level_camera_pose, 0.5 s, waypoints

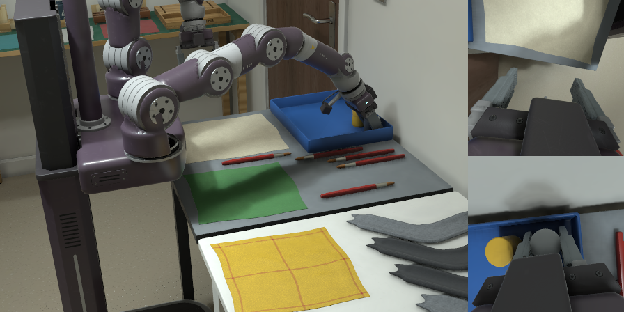R 355 738 1692, 47 86 17, 33 1 -94, 44. L -130 622 1882, 7 97 -25, -96 0 -26, 94. Base. Camera 766, -2 43 90, 100 5 0
R589685673547586517533501406044 L468655720507597475404500474094 B500500500

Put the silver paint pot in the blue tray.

R589685673547586517533501406059
